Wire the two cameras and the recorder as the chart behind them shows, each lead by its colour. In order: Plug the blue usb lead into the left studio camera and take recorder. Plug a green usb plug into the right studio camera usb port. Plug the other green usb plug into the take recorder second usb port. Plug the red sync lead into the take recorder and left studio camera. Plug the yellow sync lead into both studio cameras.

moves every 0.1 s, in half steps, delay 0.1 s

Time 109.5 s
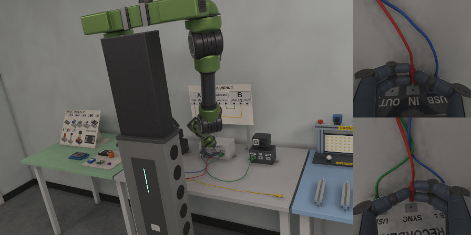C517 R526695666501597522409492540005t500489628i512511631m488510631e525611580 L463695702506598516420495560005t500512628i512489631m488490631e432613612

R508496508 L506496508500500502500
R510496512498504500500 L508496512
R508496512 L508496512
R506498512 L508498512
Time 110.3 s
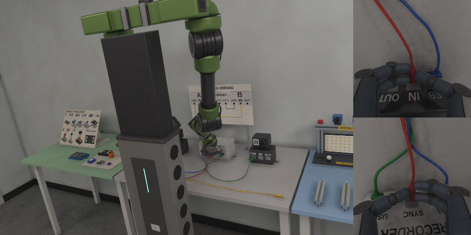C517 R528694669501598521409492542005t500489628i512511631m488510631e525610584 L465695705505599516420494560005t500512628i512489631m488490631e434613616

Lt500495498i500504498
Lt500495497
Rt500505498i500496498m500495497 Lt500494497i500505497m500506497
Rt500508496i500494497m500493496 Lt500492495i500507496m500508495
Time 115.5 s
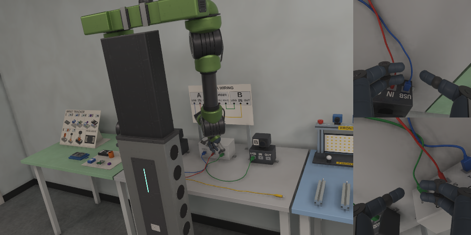C517 R538684653514597518456490589025t500479629i512521631m488520630e528612574 L448684691500598519403496525024t500521629i512480630m488480630e426611601

R549510474510550504500 L457508476502462498500
R557510464510550502500 L457508474502462498500
R566510443508548502500 L457506476502462498500
R573510421504546500500 L457506476500462498500
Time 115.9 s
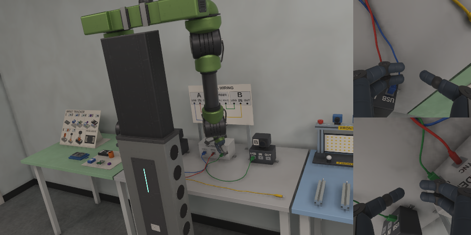C517 R545685649517597519478485596025t500479629i512521631m488520630e529612572 L442686688498598519400496508024t500521629i512480630m488480630e426611599

R578510401502542500500 L457506476500462498500
R580508387498538500500 L457508474500462498500
R579508379496534498500 L457508474502464498500
R577506377494534498500 L457508474502464498500
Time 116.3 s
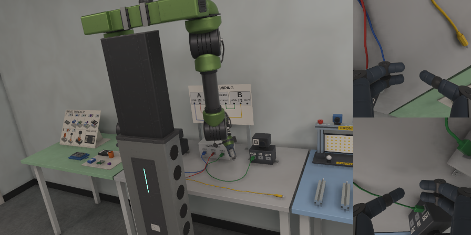C517 R559687632520597515503484599025t500479629i512521631m488520630e529613559 L434687684495598519401498485024t500521629i512480630m488480630e427611597

R575506375492534498500 L457506476502464498500
R573506373490534500500 L457506478502462500500
R569506371490534500500 L457506478500462500500
R565506369488534502500 L457508478500462498500
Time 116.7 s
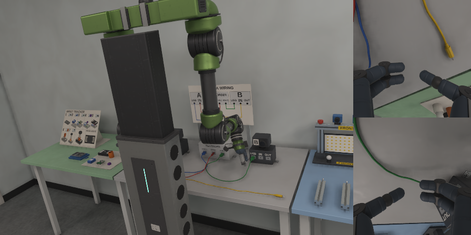C517 R571688612522597507521489597025t500479629i512521631m488520630e525612551 L428688680492598519406499465024t500521629i512480630m488480630e429610595

R559504368488532502500 L457506476502462498500
R555504364488530504500 L457506476502462498500
R553504364490526502500 L457506476502462498500
R553506362492522502500 L457508476502462498500
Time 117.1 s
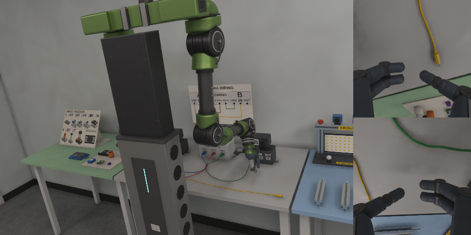C517 R580689592520598498537495593025t500479629i512521631m488520630e518612548 L421689677490598518415501447024t500521629i512480630m488480630e431610594

R553508364494516500500 L457508476500462498500
R553508364496512500500 L457508478500464498500
R549508364 L459506480500466498500
R547508368 L463506479502468500500
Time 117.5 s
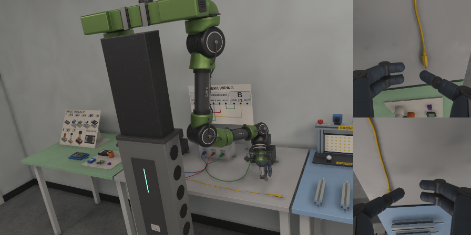C517 R588691570518598495544496590025t500479629i512521631m488520630e512611551 L414691673488598516427502431024t500521629i512480630m488480630e434610594

R538506384 L469504483502474500500
R529504409 L477504487502480500500
R518502441 L486502491500488500500
hold
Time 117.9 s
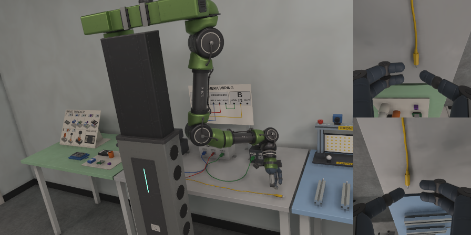C517 R593691555519598495544497589025t500479629i512521631m488520630e510611555 L410691671486598515436503423024t500521629i512480630m488480630e436610594

L496500498
R502500496
hold
hold
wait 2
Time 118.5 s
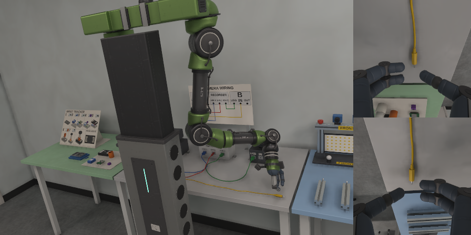C517 R594691553519598494544497590025t500479629i512521631m488520630e510611556 L410691671486598514437502422024t500521629i512480630m488480630e436610595

R500502500 L500500500
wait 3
L498500500
hold
hold
R492520506t500496500i500503500m500504500 L504522494t500504500i500496500m500496500
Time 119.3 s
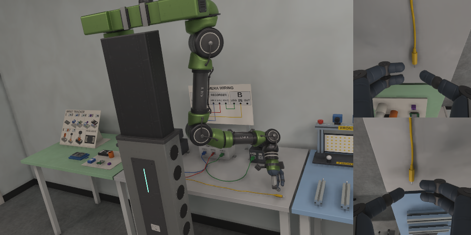C517 R594692553519598494544497590025t500479629i512521631m488520630e510611556 L410692671486598514437502422024t500521629i512480630m488480630e436610595

R486540511 L508542490
R484552511i500503500 L508554490502498498500i500497500
R488550508 L506550492
R494544504 L504544494
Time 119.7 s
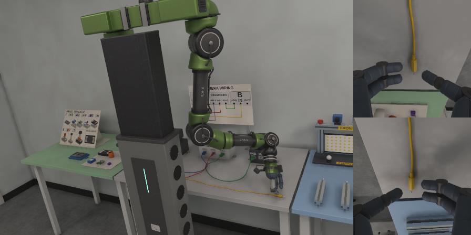C517 R592698555519598494544497590032t500475630i512524631m488524630e511611555 L411698670486598515437503422032t500525629i512476631m488476630e436611596

R496538502 L502538496500500500500
R498526500 L500528496
hold
hold
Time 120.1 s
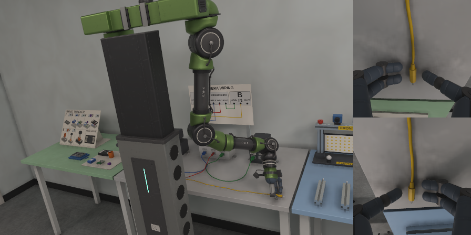C517 R591703555519598494544497590032t500475629i512524630m488524630e513611556 L411703669486598515437503422032t500525629i512476630m488476630e435611597

hold
Lt500501501
hold
Rt500503501i500496500m500496500 Lt500497501i500504500m500504500
Rt500504500i500495500m500495500 Lt500496501m500505500
Li500505500m500505500
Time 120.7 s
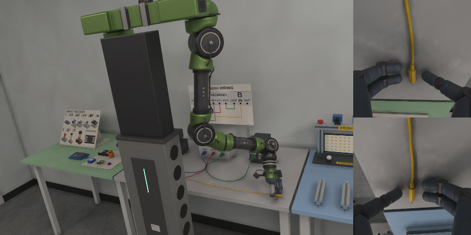C517 R591703555519598494544497590029t500476629i512522630m488522630e513611556 L411703669486598515437503422028t500523629i512478630m488478630e435611597

Rt500504501i500496501m500495501 Lt500496501i500504501m500505500
Rt500504501i500496501m500495500 Lt500496501i500504501m500505500
Rt500504501i500496501m500495500 Lt500496501i500504500m500505500
Rt500504501i500495501m500495500 Lt500496500i500505500m500505500
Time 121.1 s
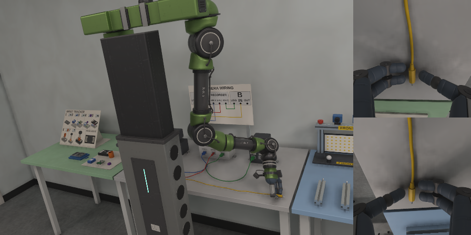C517 R591703555519598494544497590018t500482629i512517630m488517631e513611556 L411703669486598515437503422018t500518629i512483630m488484630e435611597

Rt500504501i500495501m500495500 Lt500496500i500505500m500505500
Rt500504501i500495501m500495500 Lt500496501i500504501m500505500
Rt500504500i500495500m500495500 Lt500496501i500504501m500505500
Rt500505500i500495500m500495500 Lt500501501i500499501m500505500
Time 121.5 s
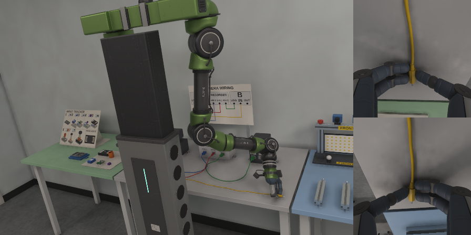C517 R592703555519598494544497590008t500487629i512511630m488511631e513611556 L411703669486598515437503422008t500513629i512488630m488489631e435611597

Rt500501500i500499500m500499500 Lt500499499i500501499m500501499
Rt500503498i500498499m500498498 Lt500498498i500502499m500502498
Rt500505496i500496497m500496496 Lm500501498
Rt500506496m500495496 Lt500497499m500502499
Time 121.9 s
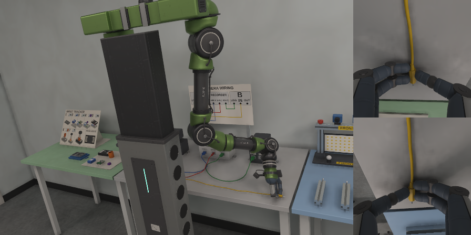C517 R592703555519598494544497590005t500488629i512510630m488510631e513611556 L411703670486598515437503422007t500513628i512488630m488490630e435611597

hold
hold
R498490500t500505498 L500492500
R500480502 L500480502
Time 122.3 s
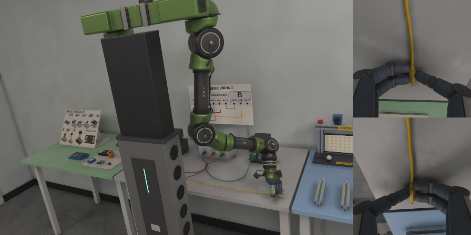C517 R592703555519598494544497590005t500488628i512510630m488510630e513611556 L411703670486598515437503422006t500512628i512488630m488490631e435611597

R504464508t500504499i500496499m500495498 L504466508
R509454518t500503499i500497499m500496498 L509454516t500497499i500503499m500503498
R515438531500498500500 L517442523t500496498m500504498
R518424545502494500500 L525426531500504500500
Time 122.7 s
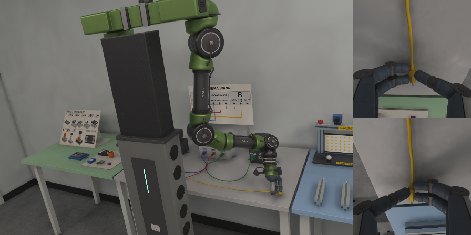C517 R592698557519598494544497590005t500488629i512510630m488510631e512611555 L412698671486598515438503422006t500512629i512488630m488490631e435611597

R518410561502486500500 L537408535500512500500
R515400575504478502500 L549396532500522500500i500503498
R507396586506470502500t500504498i500496498m500495497 L559390526500534502500t500496498i500504498
R501398590508462502500t500505498i500495498m500494497 L565392520498540502500t500495498m500505498
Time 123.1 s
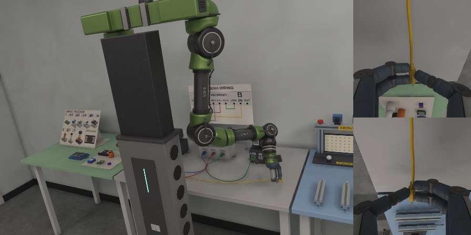C517 R595684567519598496537497593005t500488629i512510630m488510631e513611553 L418684676487598516432503427006t500512629i512489630m488490631e433611596

R491408586508456504500t500505497i500495497 L565404514500546502500t500494497i500505498m500505497
R483422577508452504500 L564420508500548502500
R475436567508450504500 L562438502500550502500m500506497
R470448559508448504500i500495497 L560450494498550502500
